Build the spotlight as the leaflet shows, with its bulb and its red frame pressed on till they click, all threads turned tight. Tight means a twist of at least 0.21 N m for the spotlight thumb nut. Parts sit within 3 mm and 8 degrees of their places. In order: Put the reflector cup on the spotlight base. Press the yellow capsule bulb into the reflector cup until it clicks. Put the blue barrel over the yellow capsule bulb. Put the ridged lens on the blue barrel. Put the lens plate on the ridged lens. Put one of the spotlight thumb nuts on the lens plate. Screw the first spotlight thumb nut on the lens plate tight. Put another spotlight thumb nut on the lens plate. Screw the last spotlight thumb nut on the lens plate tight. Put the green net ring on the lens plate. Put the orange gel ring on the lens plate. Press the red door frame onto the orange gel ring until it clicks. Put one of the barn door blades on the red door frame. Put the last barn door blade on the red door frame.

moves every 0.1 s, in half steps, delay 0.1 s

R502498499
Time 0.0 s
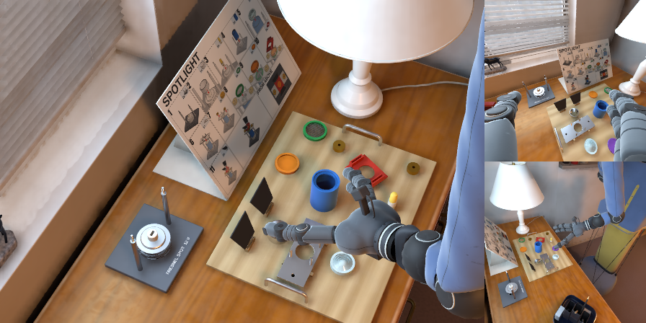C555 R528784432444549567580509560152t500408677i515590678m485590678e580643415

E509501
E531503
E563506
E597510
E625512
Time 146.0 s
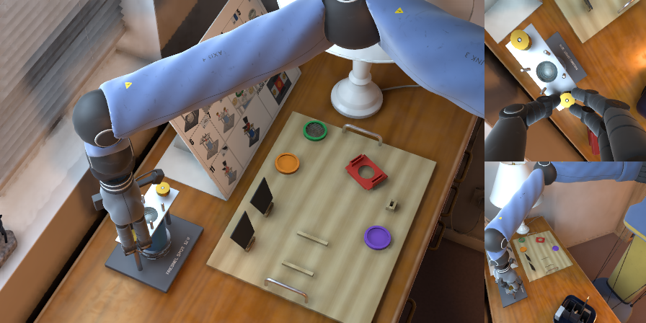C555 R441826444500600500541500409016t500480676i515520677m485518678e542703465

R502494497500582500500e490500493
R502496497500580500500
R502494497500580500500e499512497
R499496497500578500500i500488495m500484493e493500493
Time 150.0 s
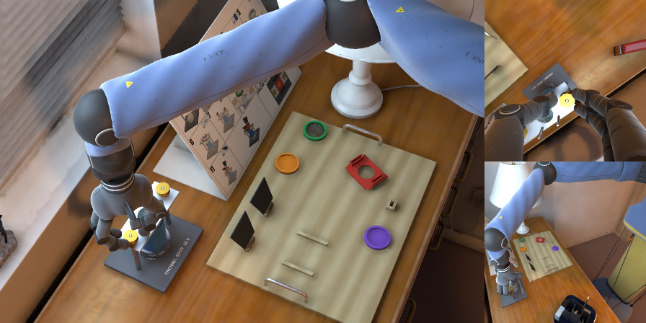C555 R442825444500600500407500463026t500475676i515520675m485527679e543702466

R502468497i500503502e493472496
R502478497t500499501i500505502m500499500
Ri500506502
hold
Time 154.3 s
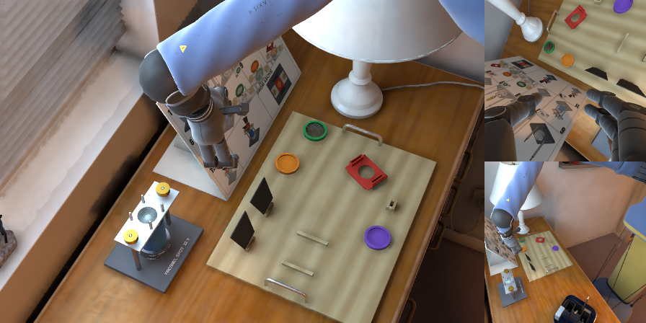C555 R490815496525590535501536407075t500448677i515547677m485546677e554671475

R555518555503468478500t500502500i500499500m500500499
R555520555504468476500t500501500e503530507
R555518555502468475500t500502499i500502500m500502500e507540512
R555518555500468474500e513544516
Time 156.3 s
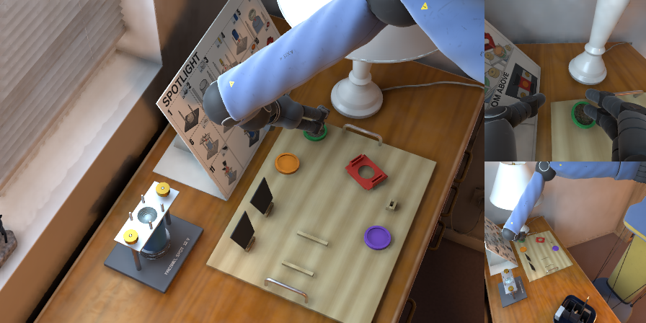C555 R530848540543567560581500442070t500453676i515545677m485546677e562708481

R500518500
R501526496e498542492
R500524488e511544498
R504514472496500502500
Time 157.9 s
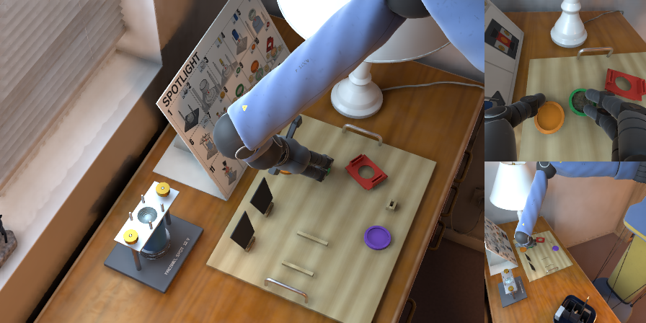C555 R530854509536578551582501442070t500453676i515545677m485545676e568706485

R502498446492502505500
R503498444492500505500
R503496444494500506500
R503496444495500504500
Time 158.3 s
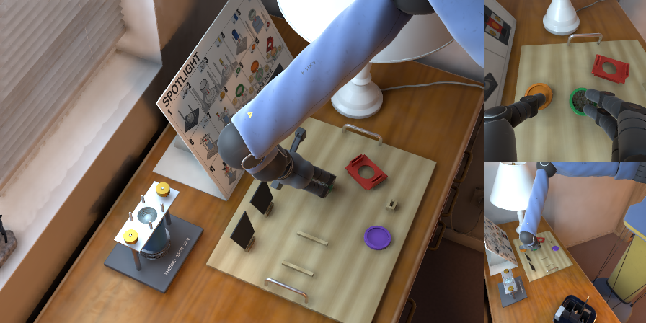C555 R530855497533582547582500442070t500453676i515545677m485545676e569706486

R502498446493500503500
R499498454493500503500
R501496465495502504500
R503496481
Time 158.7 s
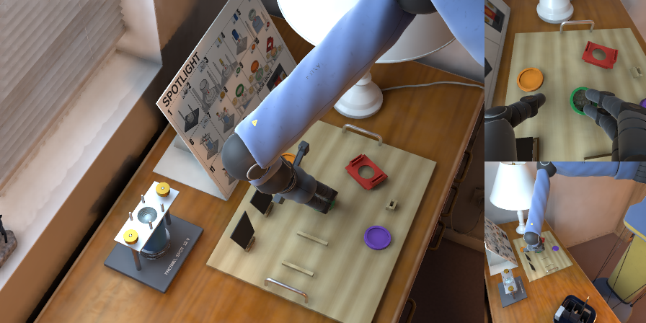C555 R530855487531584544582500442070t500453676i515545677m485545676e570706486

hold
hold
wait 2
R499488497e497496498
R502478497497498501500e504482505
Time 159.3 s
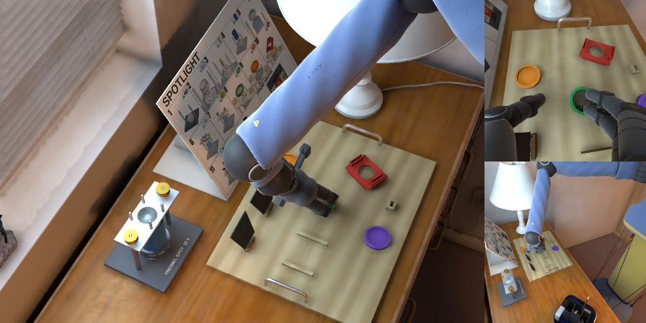C555 R531855486531585543581500442070t500453676i515545677m485545677e571706487

R510466495486496507500e548470529
R520464494474492514500t500503495i500497495m500497495e599464553
R529470495465490520500t500505500i500496500m500496500e628458560
R532486492461488523500t500502496i500498496m500497496e644468558
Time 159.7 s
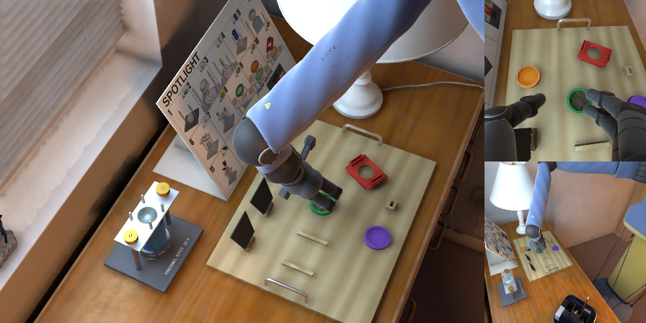C555 R532849485525590536583499444068t500454675i515545676m485545676e581699492

R530492491459486523500t500505499i500496499m500496499
R528502490460486524500t500499498i500501498m500500498e664518542
R526510493462488525500t500503499i500498500m500498500e666542532
R521516497474492519500t500498498i500501498m500502498e613540517
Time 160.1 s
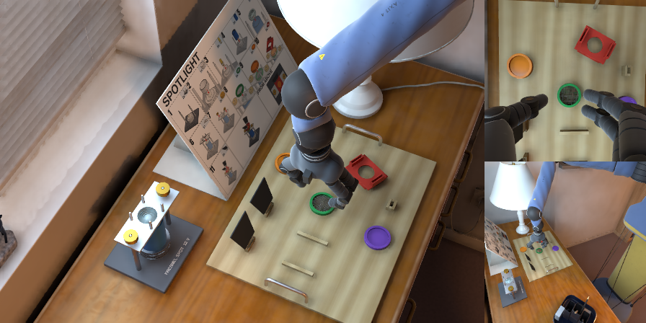C555 R537848483511598515588498452060t500458672i515541673m485540673e610696502

R510518499t500503499i500497499m500498499
R499512497t500498499i500501499m500502499
R498504496
hold
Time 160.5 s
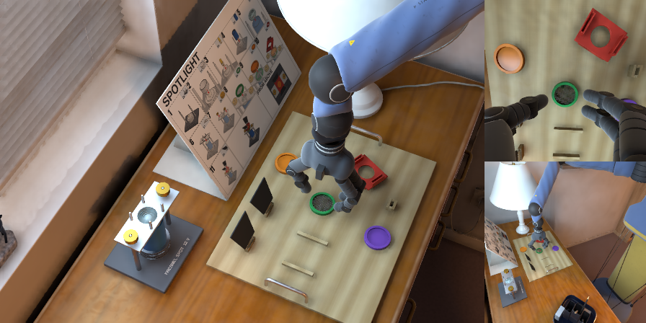C555 R540853482501600500590500457058t500459670i515540672m485540672e623701504

hold
hold
hold
hold
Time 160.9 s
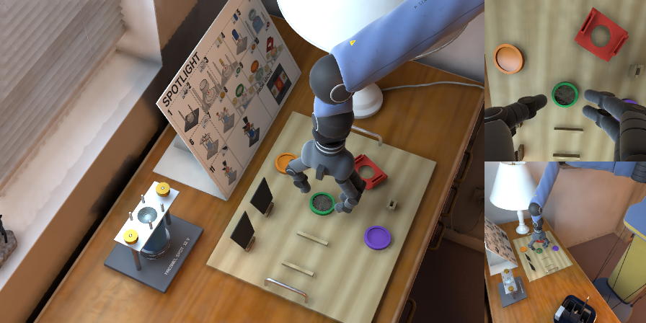C555 R540853482500600500590500456062t500457670i515541672m485542672e624701504

R498498499
hold
hold
hold
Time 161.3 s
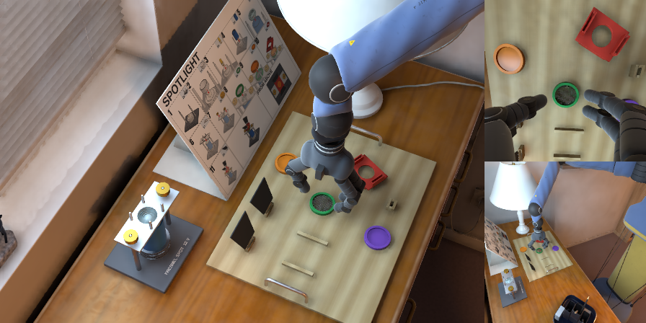C555 R539853483500600500590500456062t500457670i515541672m485542672e623701504

R502506497
R504514498
R504518498
R502518497t500502497i500498496m500498496
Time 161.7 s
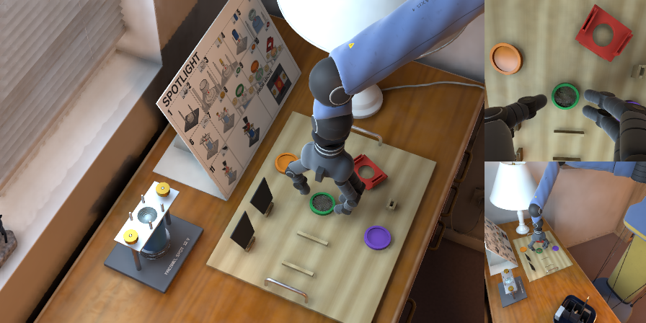C555 R540855483500600500590500456062t500457670i515541672m485542672e623702504

R502512497t500502499i500499500m500499500
R501506498t500505499i500498500m500497500
R501506498t500502496i500497494m500497494
R502508497t500502497i500500499m500499499
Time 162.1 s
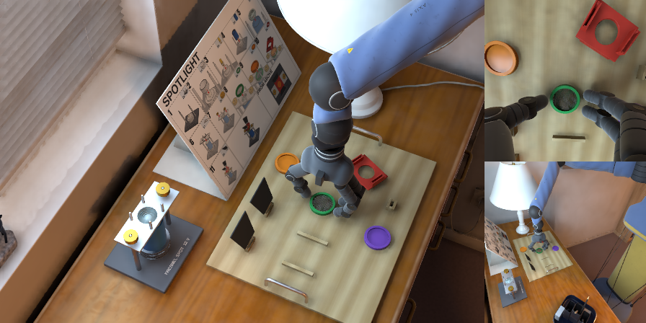C555 R540858482500600500590500456057t500460669i515540671m485540671e622704504

R501508498t500501500i500499499m500499499
R501506498t500500498i500497493m500497493
R501504498t500502495i500496493m500496493
R502504497t500502494i500497493m500497493
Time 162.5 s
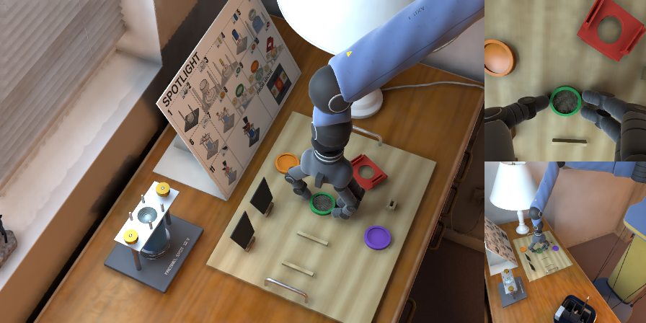C555 R540860482500600500590500456051t500462665i515536665m485536665e621705504

Rt500502494i500497497m500497497
Rm500498499
Rt500505498i500496499m500496499
Rt500502500i500495500m500495500
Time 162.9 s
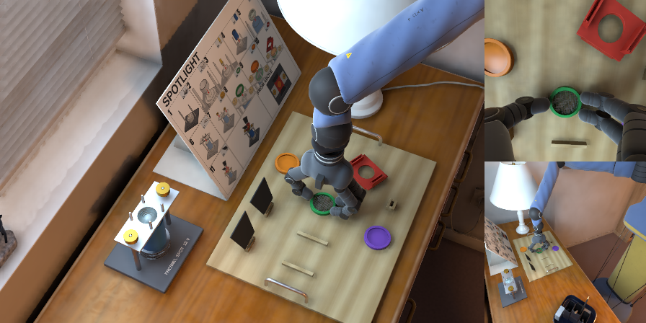C555 R540861482500600500590500456046t500464658i515533660m485533660e621705504

Rt500499502i500499500m500499500
Rt500501501i500498499m500498499
Rt500504500i500497499m500498499
Rt500506499i500497499m500497499
hold
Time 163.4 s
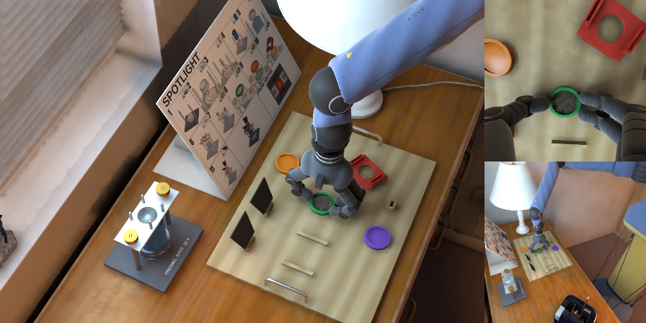C555 R540861482500600500590500456046t500464660i515532660m485532660e621705504

R501492498t500506497i500496498m500496498
R501488498
R501480498
R502476497m500495499
R501474498
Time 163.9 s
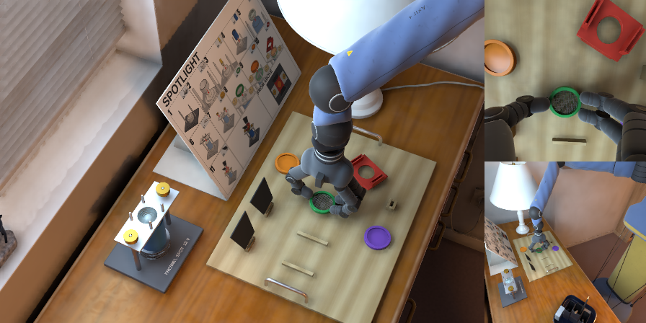C555 R540859482500600500590500456046t500464660i515532660m485532660e622705504

R501474498
R499482497
hold
hold
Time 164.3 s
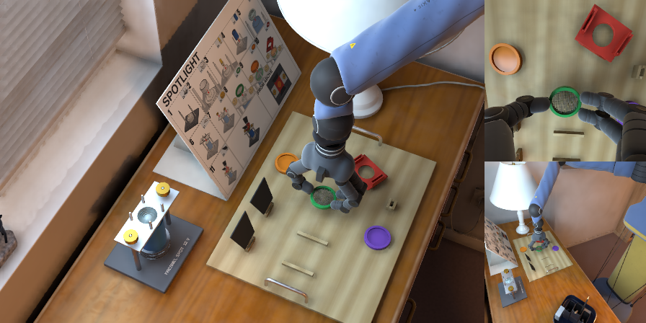C555 R540855483500600500590500456046t500464660i515532660m485532661e624703504

hold
R498484496
R490468493e499484502
R467452488e481478500
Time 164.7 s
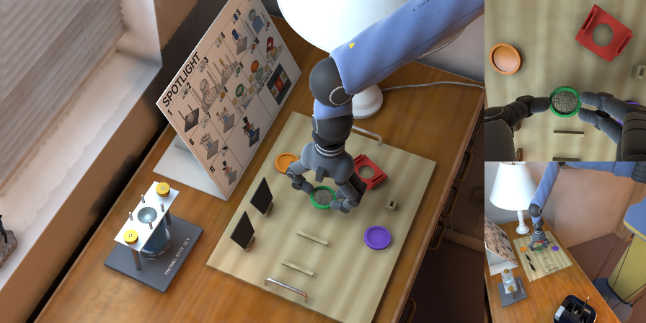C555 R540855482500600500590500456046t500464660i515532660m485532661e624703504

R441442481500500500500
R410436473
R394438469
R382440466e397482478
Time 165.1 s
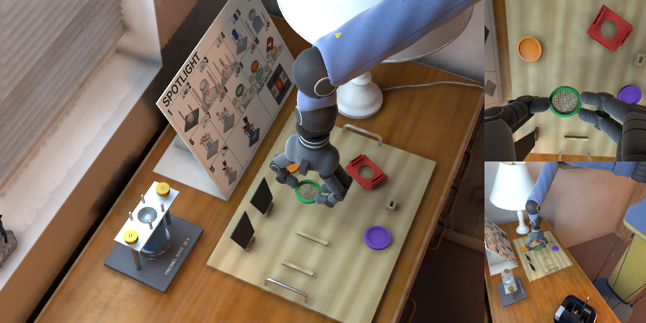C555 R528843479500600500590500456046t500464660i515532660m485532661e616698504

R380444465500502500500e393482473
R378444463e398482469
R381446463e399488465
R383446464e396488461
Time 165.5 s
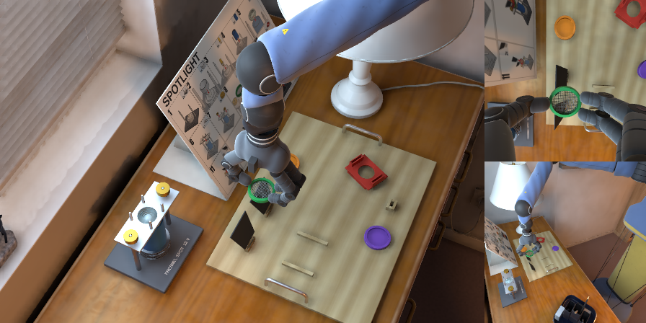C555 R506833473500600500590500455046t500464660i515532660m485532661e595694498

R380444465500500500500e395486456
R380446465e397484449
R381450463e398490448
R383452464e401492443
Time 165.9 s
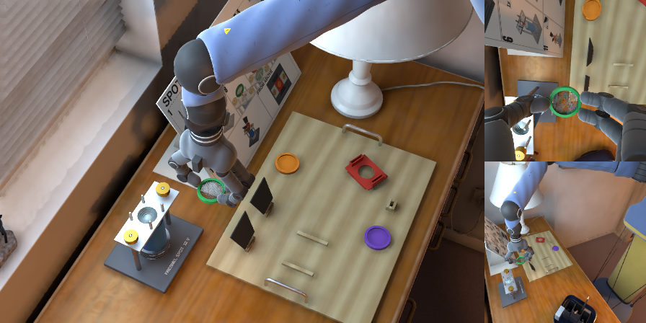C555 R481822466500600499589500455046t500464660i515532660m485532661e574690489

R386460466501500503500e406494439
R403484470e416506443
R425508475t500506497i500496500m500496499e430518447
R461524487
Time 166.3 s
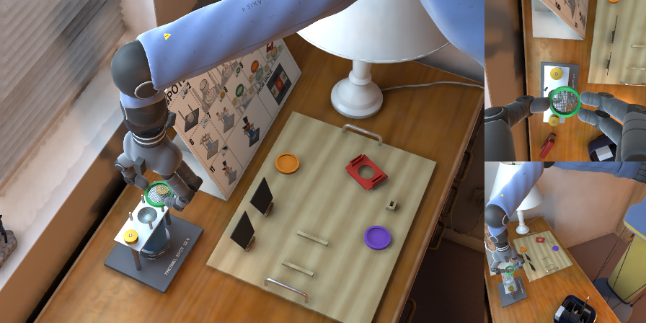C555 R456814459500600499590500455046t500464660i515532660m485532661e555688477

R487528494
R503518499
hold
hold
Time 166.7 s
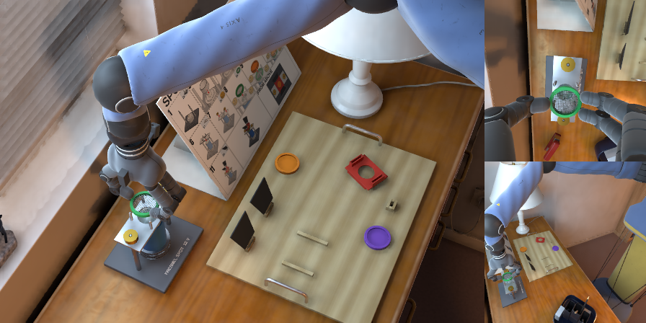C555 R448819457500600499590500455046t500464659i515533661m485533661e549692473

hold
hold
hold
hold
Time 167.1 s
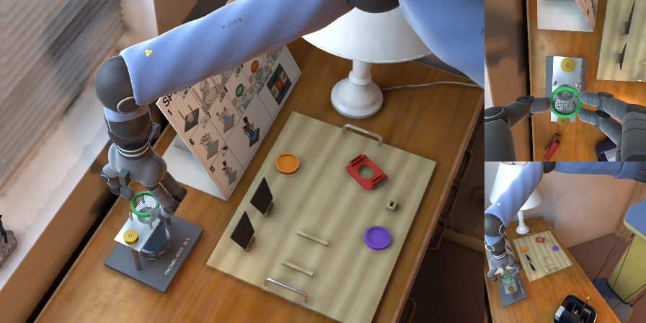C555 R448819457499600499590500455046t500464659i515533661m485533661e549692473

R504496498
hold
hold
hold
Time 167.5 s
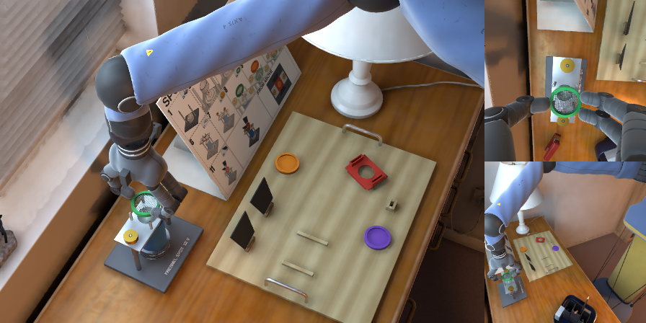C555 R449819457499600499590501455046t500464659i515533661m485533661e550692473

R499506497501502498500
R499512497
R499516497501502498500
R500516500
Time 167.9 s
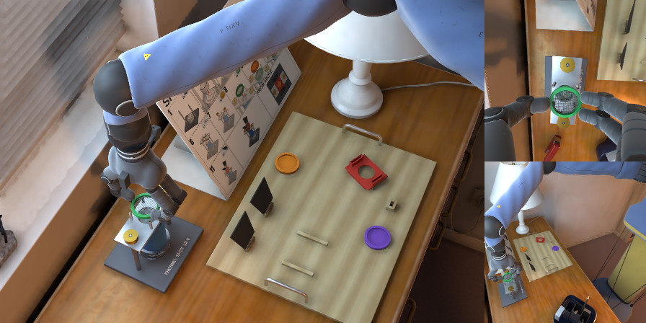C555 R448821457500600499589500455046t500464659i515533661m485533661e549693472

R501516498
R504516498
R502514497
R502514497
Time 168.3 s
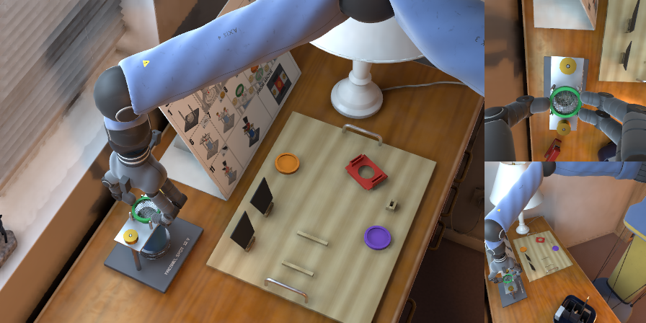C555 R449826457500600499589500454046t500464659i515533661m485533661e548695471

R499514497
R501512498
R501506498
hold
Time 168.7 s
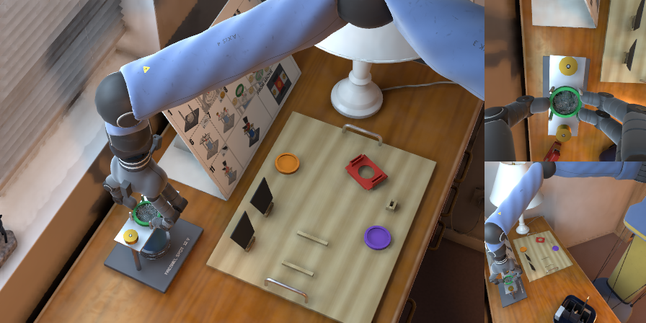C555 R448829457500600500589500454046t500465659i515533661m485533661e547697471

hold
Rt500503499i500497499m500497499
R502496497t500500501i500499500m500499500
R501492496t500498503i500501503m500502500
R499488497t500497504i500503505m500503501
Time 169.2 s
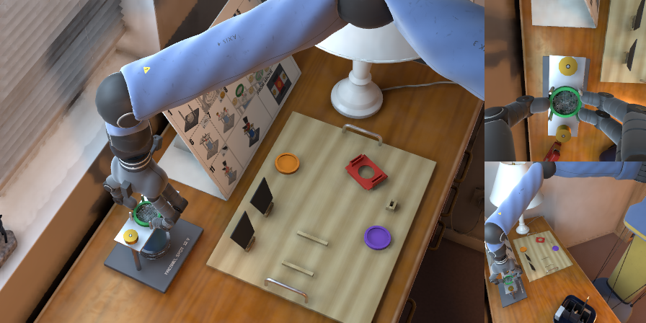C555 R449829457500600500589500454046t500464660i515533661m485533661e547697471

R501484498t500498503i500503505m500504501
R502484497
R502488497t500499501i500501500m500504504
Ri500501499m500502504
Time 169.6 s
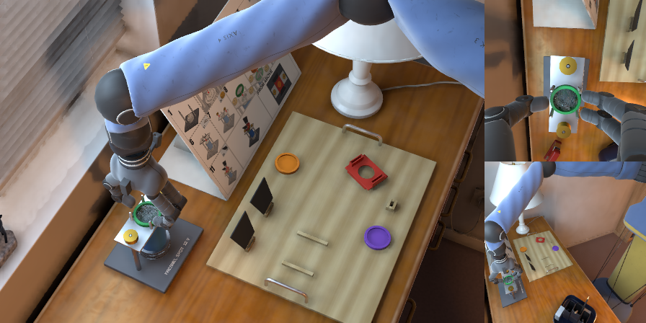C555 R448826457500600500589500454052t500462663i515536667m485536662e548696471

R501496498m500501503
Ri500502499
R501494498
R501484498
R504470498
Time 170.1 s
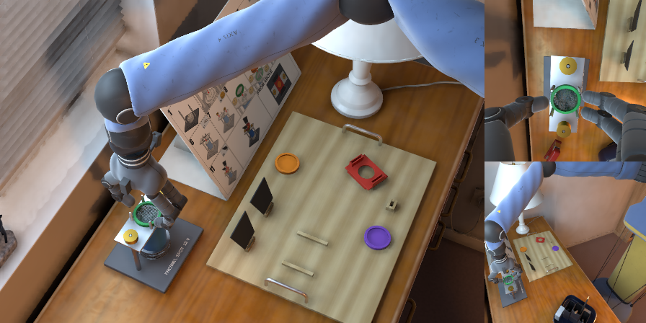C555 R448826457500600500589500454054t500461664i515538665m485538666e548696471

R513450506500502500500
R530438517501504498500
R559452538502508497500
R584478557503512495500t500498503i500504506m500504506
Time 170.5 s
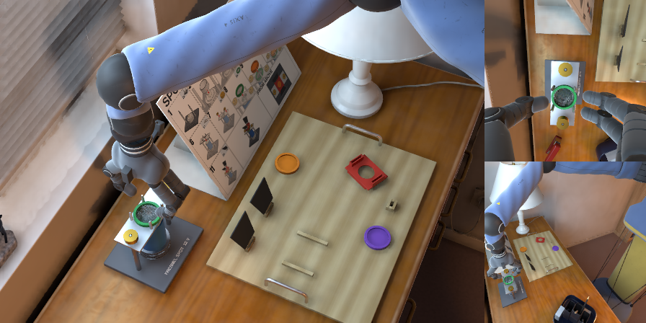C555 R451818460500600500588500453055t500461664i515538665m485538666e552691475

R602506571503514495500t500497505e572498551
R602522571505514496500e571506549
R603528569505516496500t500499503e570512546
R601528568503516495500e569514540
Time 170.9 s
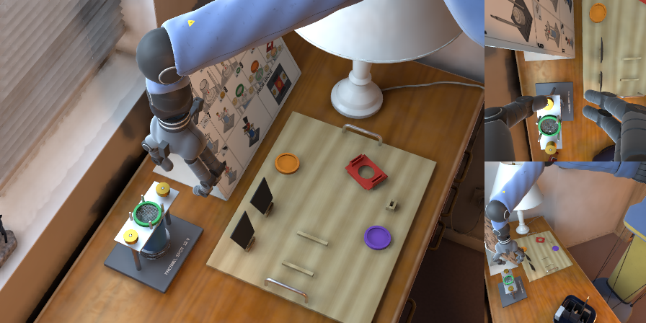C555 R470818473502600503584499445062t500458668i515542671m485542671e567689486

R601530568503514495500e569516538
R602534567505514496500t500499500e571518534
R603530569505514496500t500498501
R600530570505514496500
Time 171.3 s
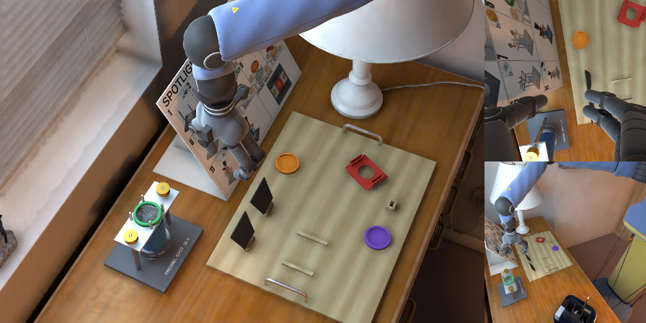C555 R491825488506600505577499436062t500458669i515542671m485542672e584691494

R599538567506514494500
R593546563505514496500
R576552552504512498500
R560558539504508498500e527528506
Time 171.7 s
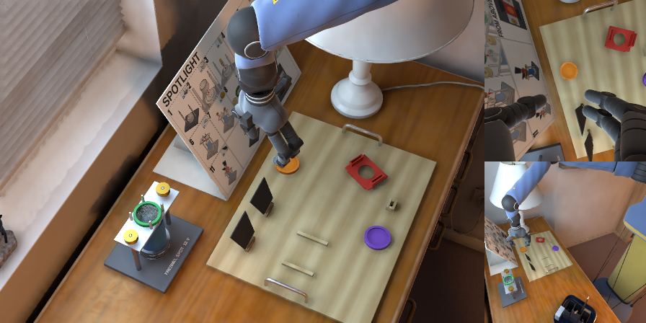C555 R512833503509599508570499429064t500456670i515542671m485542672e599695500

R540564523504506498500e501530498
R523566513e492536495
R511554505e490534493
R504534501502500501500e489526495
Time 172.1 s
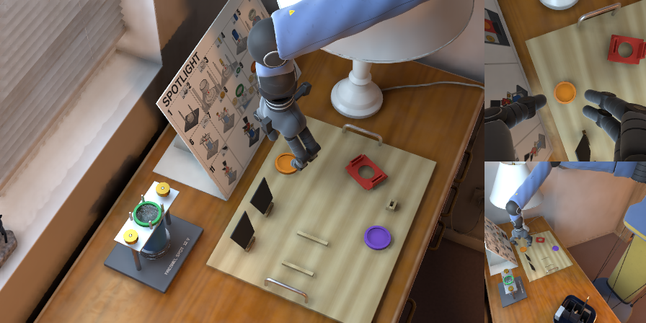C555 R521847510511599509566499425064t500456670i515542671m485542672e602701500

R501514498e491514496
hold
hold
hold
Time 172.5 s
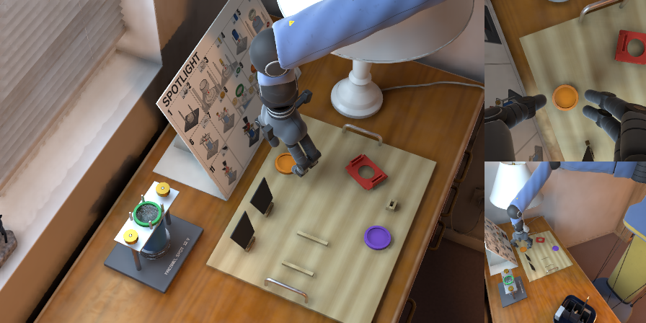C555 R521852510511599509566500425064t500456670i515542671m485542672e601703500

R502506497
R502514497
R505520496
R502516497t500503497i500497496m500497496
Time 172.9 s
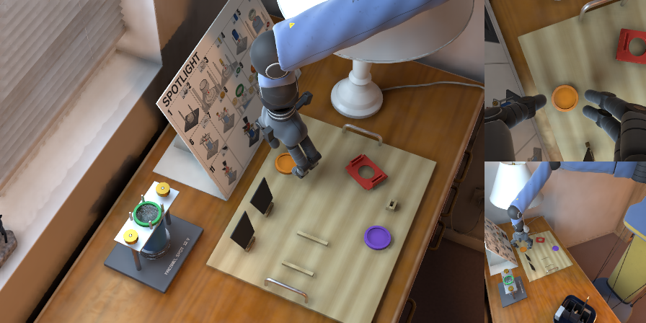C555 R522854510511599509566500425064t500456670i515542671m485542672e600704499

R502512497t500503499i500498500m500498500
R501506498t500505498i500497500m500497500
R501506498t500503495i500497495m500497494
R501508498t500502498i500499499m500499499
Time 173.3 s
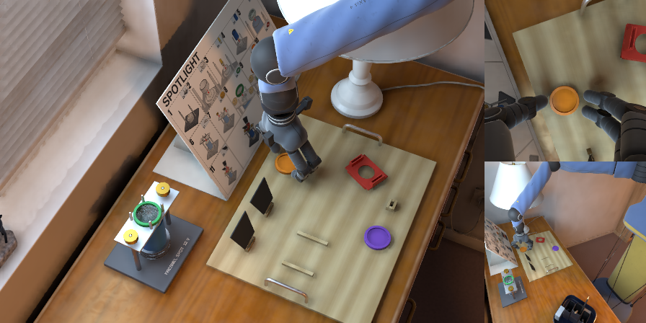C555 R522858510511599509566500425058t500459669i515540670m485540671e600706499

R502508497t500501501i500499499m500499499
R502506497t500500499i500497494m500497494
R499502497t500502494m500496493
R501504498t500502492i500497493m500497493
